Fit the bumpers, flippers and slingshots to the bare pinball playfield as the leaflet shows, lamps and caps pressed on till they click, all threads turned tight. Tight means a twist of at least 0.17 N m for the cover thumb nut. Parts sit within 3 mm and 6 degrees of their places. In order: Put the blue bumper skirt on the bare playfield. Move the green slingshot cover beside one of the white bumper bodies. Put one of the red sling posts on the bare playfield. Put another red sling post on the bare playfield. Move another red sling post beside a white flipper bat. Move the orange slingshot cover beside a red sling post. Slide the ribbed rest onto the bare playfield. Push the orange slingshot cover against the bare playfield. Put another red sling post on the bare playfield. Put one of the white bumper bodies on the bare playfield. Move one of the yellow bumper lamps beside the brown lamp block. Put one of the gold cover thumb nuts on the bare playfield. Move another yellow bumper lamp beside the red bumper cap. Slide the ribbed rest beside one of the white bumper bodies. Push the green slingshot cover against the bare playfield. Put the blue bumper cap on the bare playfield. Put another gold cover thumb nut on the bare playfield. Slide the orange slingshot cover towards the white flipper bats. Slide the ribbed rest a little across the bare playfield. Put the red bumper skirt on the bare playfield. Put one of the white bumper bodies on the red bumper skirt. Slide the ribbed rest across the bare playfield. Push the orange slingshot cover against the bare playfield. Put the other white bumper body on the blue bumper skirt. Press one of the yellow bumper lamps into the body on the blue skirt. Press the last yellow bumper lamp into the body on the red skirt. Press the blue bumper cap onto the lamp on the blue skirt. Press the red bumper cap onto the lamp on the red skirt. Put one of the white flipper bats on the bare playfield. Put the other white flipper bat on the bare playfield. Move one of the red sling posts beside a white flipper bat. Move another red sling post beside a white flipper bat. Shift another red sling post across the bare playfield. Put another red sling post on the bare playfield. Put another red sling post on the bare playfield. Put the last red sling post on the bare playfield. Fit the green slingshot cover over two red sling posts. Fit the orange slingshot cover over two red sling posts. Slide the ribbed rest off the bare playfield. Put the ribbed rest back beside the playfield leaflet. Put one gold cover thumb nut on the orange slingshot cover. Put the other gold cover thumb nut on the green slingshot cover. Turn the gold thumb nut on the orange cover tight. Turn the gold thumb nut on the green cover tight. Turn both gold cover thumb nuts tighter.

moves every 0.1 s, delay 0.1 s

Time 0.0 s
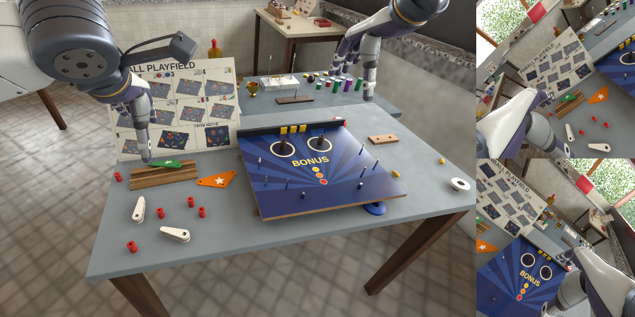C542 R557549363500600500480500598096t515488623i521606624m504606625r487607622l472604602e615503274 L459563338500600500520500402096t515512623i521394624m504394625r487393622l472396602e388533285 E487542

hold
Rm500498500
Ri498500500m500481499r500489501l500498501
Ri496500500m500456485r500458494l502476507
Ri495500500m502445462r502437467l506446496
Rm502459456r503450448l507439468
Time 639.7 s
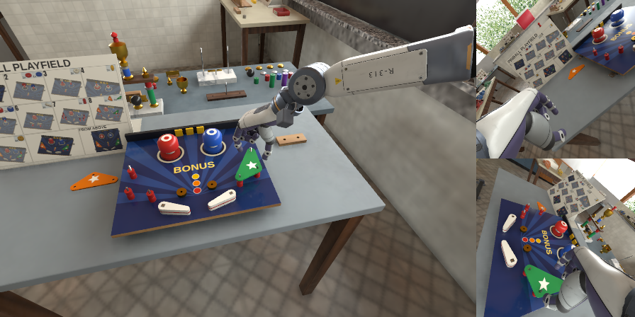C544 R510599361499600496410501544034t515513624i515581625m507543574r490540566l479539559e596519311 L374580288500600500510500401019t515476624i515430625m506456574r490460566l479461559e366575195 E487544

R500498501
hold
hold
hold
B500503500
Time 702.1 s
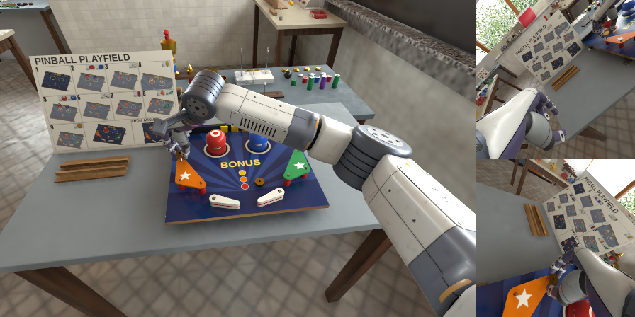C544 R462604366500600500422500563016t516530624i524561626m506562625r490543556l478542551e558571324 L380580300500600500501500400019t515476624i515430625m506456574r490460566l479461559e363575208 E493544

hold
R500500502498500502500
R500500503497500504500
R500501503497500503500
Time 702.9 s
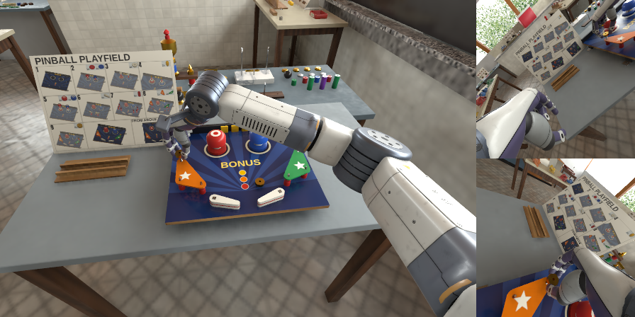C544 R462606367497600497422499563016t515530624i524561626m506562625r490543556l478542551e559573324 L380580300500600500501500400019t515476624i515430625m506456574r490460566l479461559e363575208 E493544

R500509500
R500509500
R500506500
R500503500
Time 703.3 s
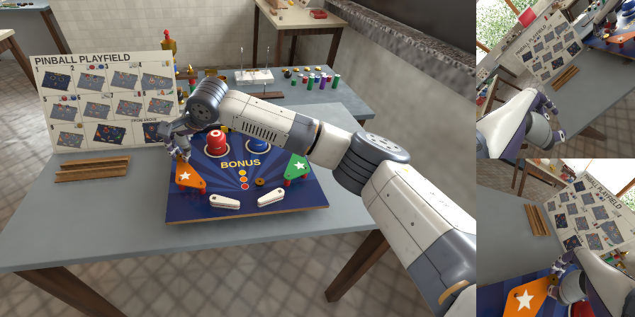C544 R462608367496600497422499563016t515530624i524561626m506562625r490543556l478542551e559574323 L380580300500600500501500400019t515476624i515430625m506456574r490460566l479461559e363575208 E493544

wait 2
Rt501511497i499493498m500496499
Rt500501500i500500501m500499500
Rt500498500i500502500m500502500
Rt500496500i500504500m500504500
Rt500491499i500512499m500510499r500499502l500499501
Rm500509500r500498506l501497503
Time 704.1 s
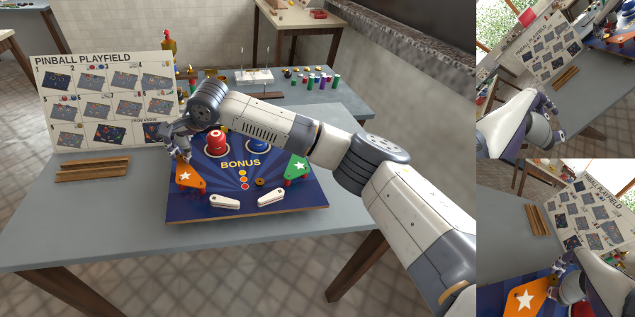C544 R462609367497600497422499563027t515524624i524567626m506567625r490542556l478542551e559575323 L380580300500600500501500400019t515476624i515430625m506456574r490460566l479461559e363575208 E493544

Rt500497500i500506499m500506500r500499504l500499504
Ri500500499m500501500r500499503l501499503
Rr500499505l501500506
Ri500499500
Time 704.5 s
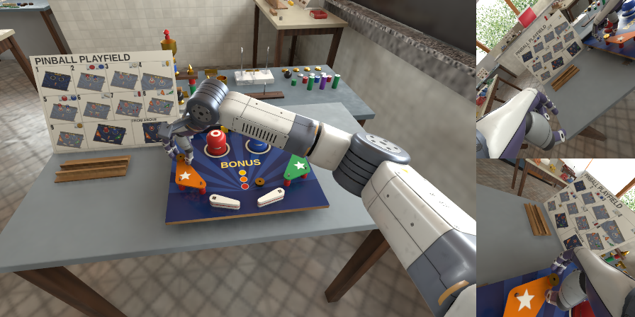C544 R462609367497600497422499563036t515521624i524572625m506572625r490540562l479539556e559575323 L380580300500600500501500400019t515476624i515430625m506456574r490460566l479461559e363575208 E493544

R500496500r500500504l500500504
R500489500
R503478499
R510466498
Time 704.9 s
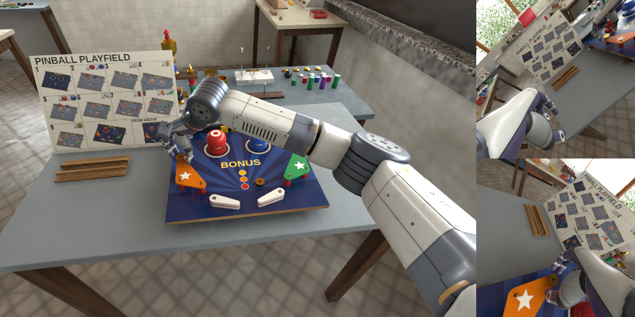C544 R462606367497600497422499563035t515521624i524572625m506572625r490540566l478539560e559573324 L380580300500600500500500400019t515476624i515430625m506456574r490460566l479461559e363575208 E493544

R523467494500498500500
R539479490501494499500e537490498
R551493487501492499500
R556498486501491499500
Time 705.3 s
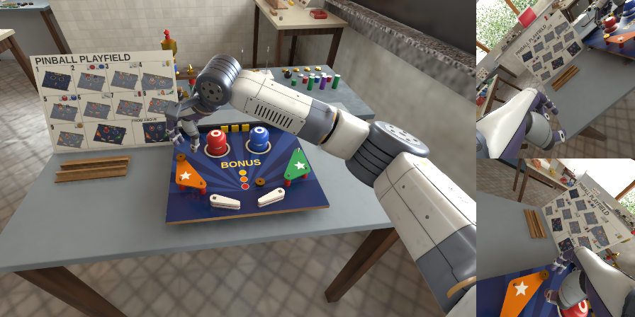C544 R473596364497600498419499559035t515521624i524572625m506572625r490540566l478539560e572569323 L380580300500600500501500400019t515476624i515430625m506456574r490460566l479461559e363575208 E493544

R556501485500492499500
R555500485500492499500
R554501485500492499500
R555501486501492499500
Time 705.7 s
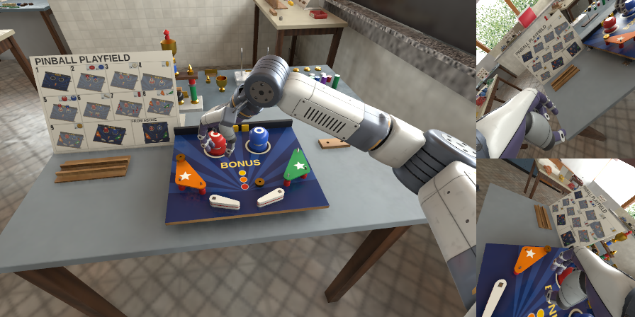C544 R494596358498600499413499550035t515521624i524572625m506572625r490540566l478539560e591571316 L380581300500600500500500400019t515476624i515430625m506456574r490460566l479461559e363576208 E493544

R552506487501492499500
R545514488500493499500
R531521491499495499500e526505480
R516522496e516504487
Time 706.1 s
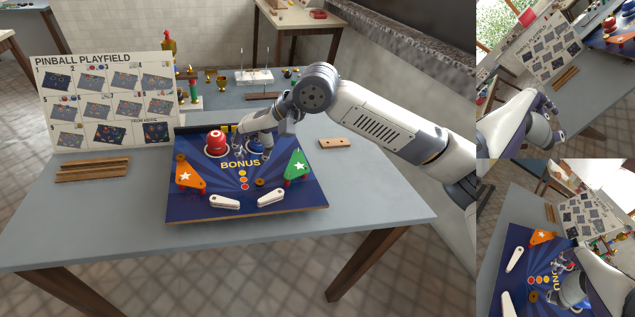C544 R513599353499600500409499541035t515521624i524572625m506572625r490540566l478539560e606573306 L380580300500600500500500400019t515476624i515430625m506456574r490460566l479461559e363576208 E493544

R505516499
R500508500
hold
hold
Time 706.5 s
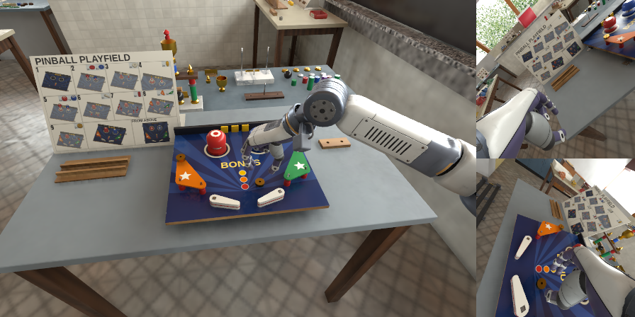C544 R516604352500600500408500540035t515521624i524572625m506572625r490540566l478539560e608574304 L380580300500600500501500400019t515476624i515430625m506456574r490460566l479461559e363576208 E493544

R500507499
R499515499501500500500
R499525499
R500529499
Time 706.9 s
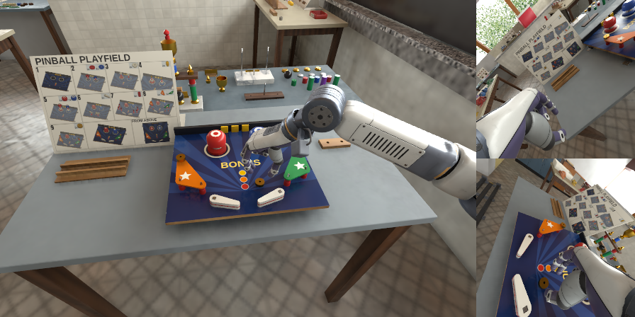C544 R515609352500600500408500540035t515521624i524572625m506572625r490540566l478539560e608576303 L380580300500600500500500400019t515476624i515430625m506456574r490460566l479461559e363576208 E493544

R500527499
R500519499
R500509500
hold
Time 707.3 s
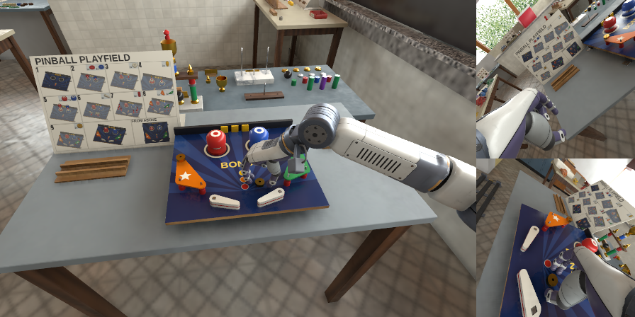C544 R515617352500600500408500540035t515521624i524572625m506572625r490540566l478539560e608580302 L380580300500600500500500400019t515476624i515430625m506456574r490460566l479461559e363576208 E493544

hold
Rt500505500i500495500m500495500
hold
Rt500506500i500495500
Rt500505500i500495500m500495500
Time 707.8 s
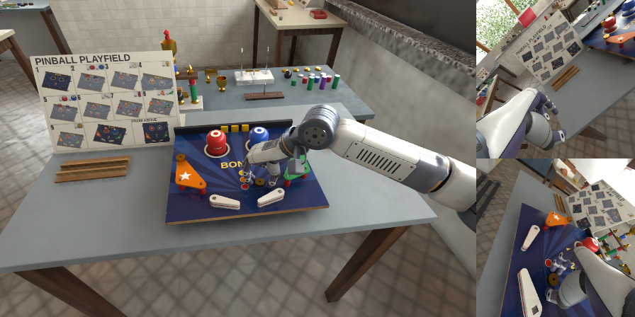C544 R515617352500600500408500540027t515525625i524567625m506568625r490540566l478539560e608579302 L380580300500600500500500400019t515476624i515430625m506456574r490460566l479461559e363576208 E493544

Rt500505500i500495500
Rt500505500i500495500m500495500
Rt500506500i500495500m500495500
Rt500503499i500499500m501500500
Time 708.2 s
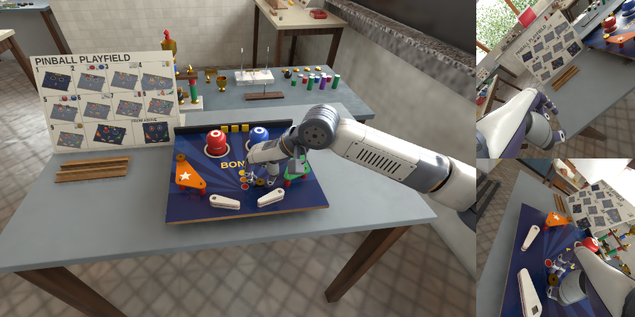C544 R515617352500600500408500540019t515528625i524562626m506563626r490540566l478539560e608579302 L380580300500600500500500400019t515476624i515430625m506456574r490460566l479461559e363576208 E493544

Rt501510497i499496498m500497498r500500499l501500499
Rt502518494i498493497m500494496r500500497l501500497
Rt502522493i498490497m499491496
Ri498490497r500500497l501500497
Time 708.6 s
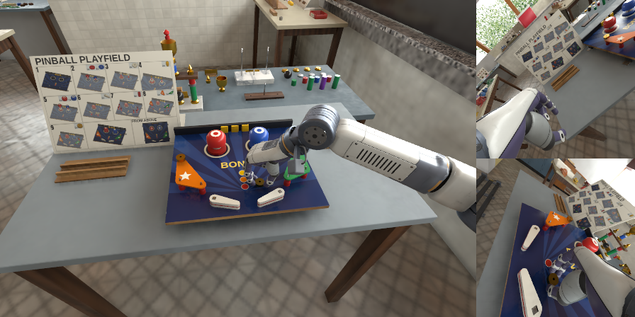C544 R515617351500600500408500540017t515530624i524563625m506563625r490540563l479539557e608579302 L380580300500600500501500400019t515476624i515430625m506456574r490460566l479461559e363576208 E493544

Rt502520494i498489497r500500497l500500498
Rt502519494l500500498
Rr500500497l500500498
hold
Rr500501497l500501498
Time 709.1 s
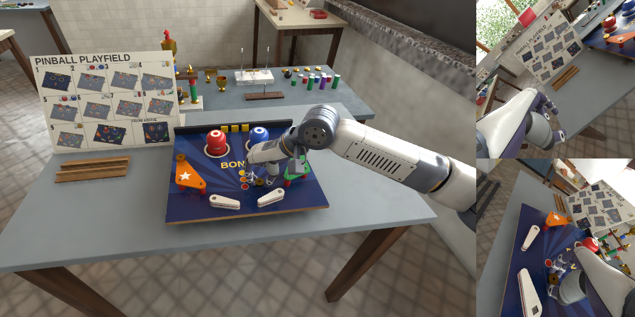C544 R515617351500600500408500540016t515531624i524563626m506562625r490540559l479540554e608579302 L380580300500600500500500400019t515476624i515430625m506456574r490460566l479461559e363576208 E493544

R500499500
R500496500
R500489500r500501499l500501498
R501481501
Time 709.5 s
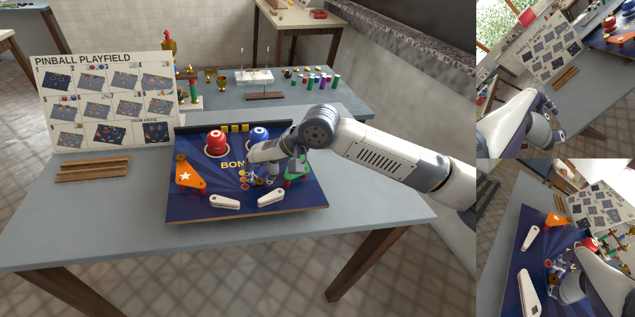C544 R515615351500600500408500540016t515531624i524563626m506562625r490541557l478541552e608579302 L380580300500600500500500400019t515476624i515430625m506456574r490460566l479461559e363576208 E493544

R507468506
R514460512i498489496r499501499
R526463522500495500500
R536476530500489500500
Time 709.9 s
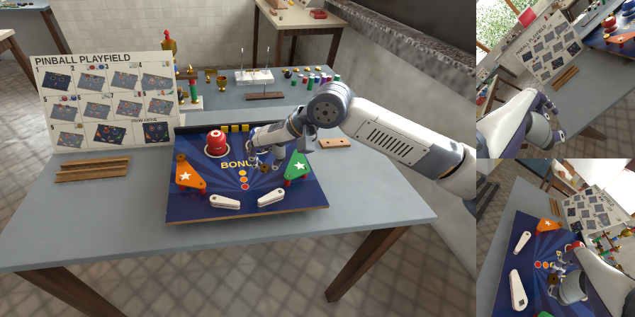C544 R523601357500600501407500537016t515531624i524562625m506562625r490542556l478541551e609573303 L380580300500600500500500400019t515476624i515430625m506456574r490460566l479461559e363576208 E493544

R543488537500486500500
R544497538499487500500
R543502537500488499500
R538505532500489499500
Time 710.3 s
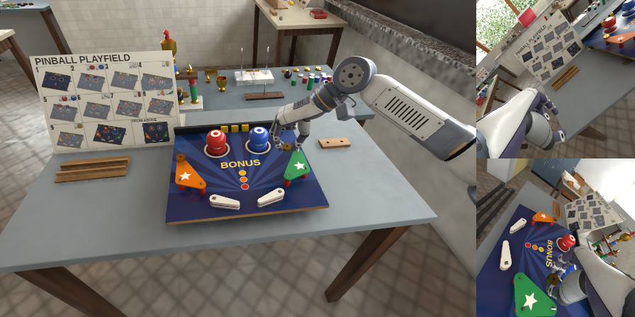C544 R540600371500600500402500520016t515531624i524562625m506562625r490542556l478541551e608572304 L380580300500600500501500400019t515476624i515430625m506456574r490460566l479461559e363576208 E493544

R525511521e495497505
R512516510500497500500
R503512503
R501505500
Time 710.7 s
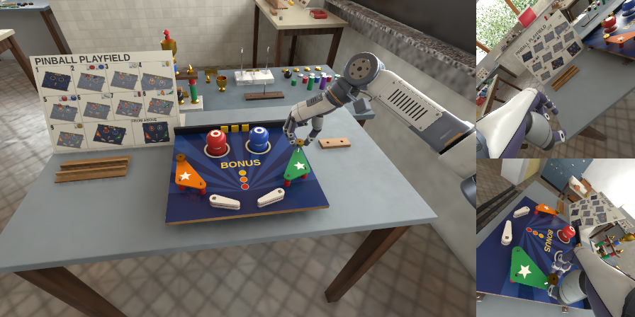C544 R544605375500600500401500515016t515531624i524562625m506562625r490542556l478541551e607572305 L380580300500600500501500400019t515476624i515430625m506456574r490460566l479461559e363576208 E493544

hold
hold
R500501500499500500500
R500501501498500501500
R500503501498500501500
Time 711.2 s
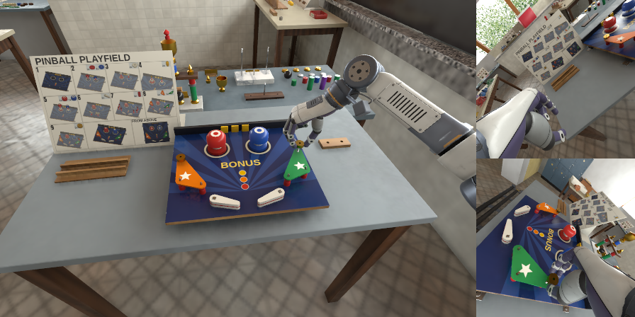C544 R545605375499600499401500515016t515531624i524562625m506562625r490542556l478541551e607572305 L380580300500600500501500400019t515476624i515430625m506456574r490460566l479461559e363576208 E493544

R500504501
R500507500
R500508500
R500508500
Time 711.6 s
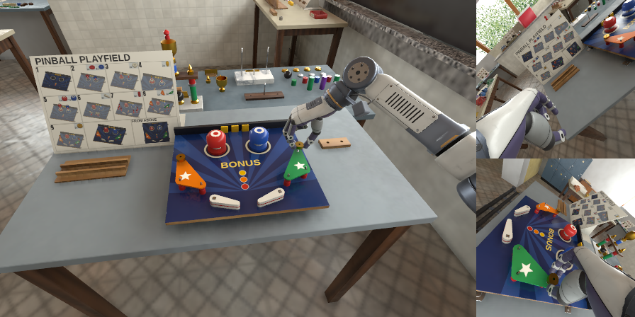C544 R545607375499600498401499515016t515531624i524562625m506562625r490542556l478541551e607573305 L380580300500600500500500400019t515476624i515430625m506456574r490460566l479461559e363576208 E493544

R500506500
hold
hold
R500501500
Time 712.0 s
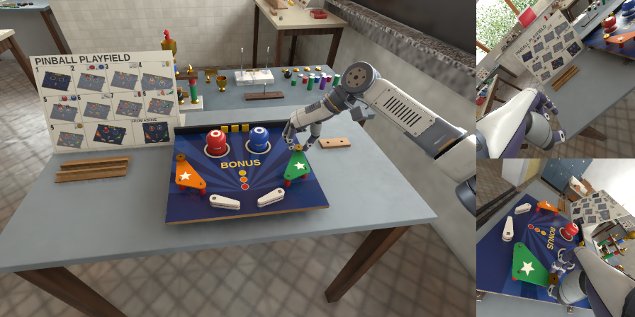C544 R544609376499600498401499515016t515531624i524562625m506562625r490542556l478541551e606574305 L380580300500600500500500400019t515476624i515430625m506456574r490460566l479461559e363576208 E493544

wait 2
Lt500501500i500498500m500500501
Lt500508502i501489502m499500512
Rt501519493m500492497r500501499 Lt500521502i502481502m498486535
Lt500529500i505471499m499463546
Lt501527497i507476497m499442536
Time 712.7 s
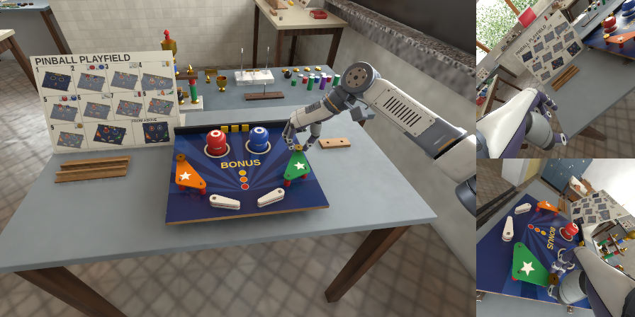C544 R544609376499600498401499515016t514531624i524562625m506562625r490543556l478541551e606574305 L380580300500600500500500400055t515496626i518409627m505443610r490460566l479461559e363576208 E493544

Li506485497m502457516
Lt500507498m502473502
Lm501489499
hold
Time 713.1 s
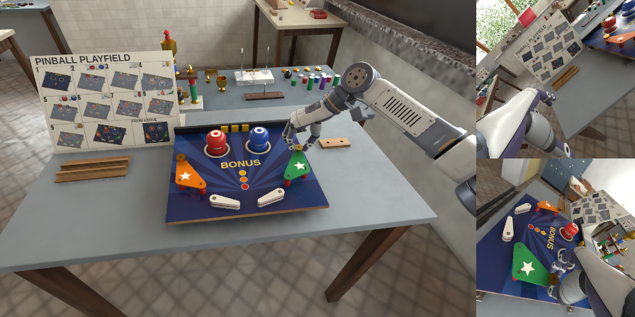C544 R544609376499600498401499516016t514531624i524562625m506562625r490543556l478541551e606574305 L380580300500600500500500400096t515512623i523395624m506396625r490460566l479461559e363576208 E493544

hold
Le501509506
Le502516511
Le503519514
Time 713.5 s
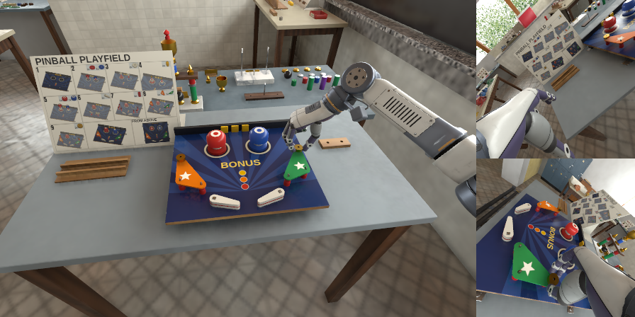C544 R544609376499600498401499516016t514531624i524562625m506562625r490543556l478541551e606574305 L380580300500600500501500400096t515512623i523394624m506394625r490460566l479461559e363579210 E493544

Le503518514
Le504519515
Le504519516
Le505519518
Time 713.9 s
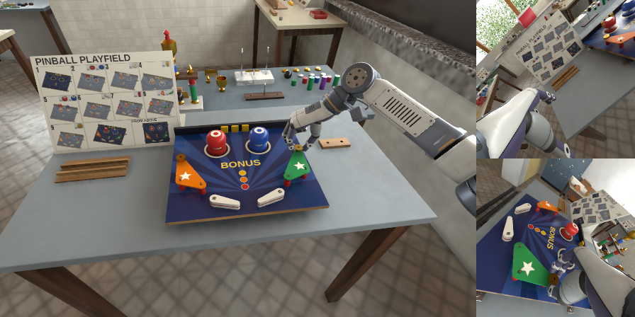C544 R544609376499600498401499516016t514531624i524562625m506562625r490543556l478541551e606574305 L380581300500600500501500400096t515512623i523394624m506394625r490460566l479461559e365586216 E493544

Le506520519
Le507520521
Le508520523
L503500502500499500500t500491501i500509501m500510500e506514519
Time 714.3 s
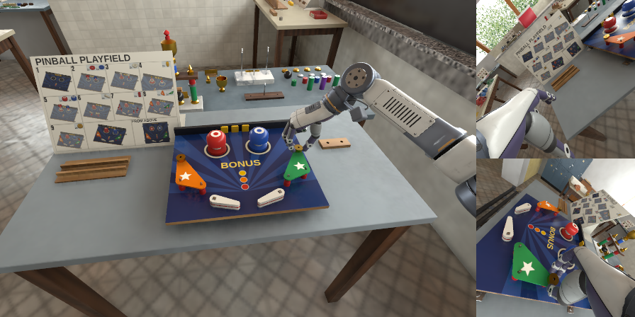C544 R544609376499600498401499516016t514531624i523562625m506562625r490543556l478541551e606574305 L380581300500600500501500400096t515512623i523395625m506394625r490460566l479461559e368594224 E493544

L509500508500496500500t500489501i500512501m500513500e499500509
L518500515500492500500t500486501i500513500m500513500
L530499526500487500500t500488500i500511500m500512500
L537499531500485500500t500487500i500512500m500512500
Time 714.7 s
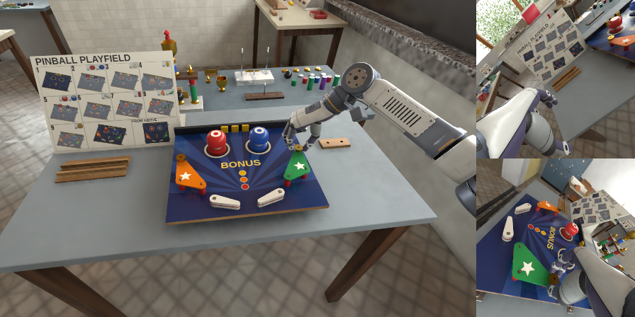C544 R545609376499600498401499516016t514530624i523562625m506562625r490543556l478541551e607574305 L389580307500600500513500401068t515495624i523412625m506412625r490460566l479461559e366590228 E493544

L532500527500486500500t500487500i500512500m500512500
L524500519500489500500t500488500i500511500m500512500
L519500516501491499500t500490500m500511500e492467513
L518500515501492499500t500498500i500505500m500505500e498486524
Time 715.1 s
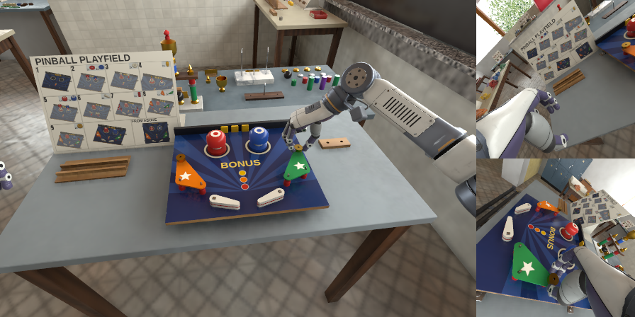C544 R544609376499600498401499516016t514531624i523562625m506562625r490543556l478541551e606574305 L398581314500600500528500404041t515481624i523425626m506426625r490460566l479461559e359572232 E493544

R500501500 L521501518501491499500t500498500i500504500m500503500e506508542
L528500524500488500500t500501500i500501500e513520562
L534500529500486500500i500502500e522519574
L537499531500485500500t500495499i500503499m500502499e524504571
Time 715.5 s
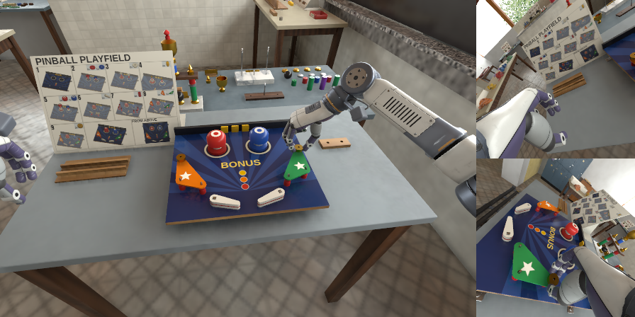C544 R545609375499600498401499516016t514530624i523562625m506562625r490543556l478541551e607574305 L409581324500600500543500410039t515481624i523428625m506428625r490460566l479461559e364576253 E493544

L538499531500484500500t500499500i500501500m501500500e519481560
L538499531500484500500t500495500i500502500m500502500e516460551
L540500532500483500500t500500501i500499500m500499500e517450548
L541501534500482500500t500499500e526446549
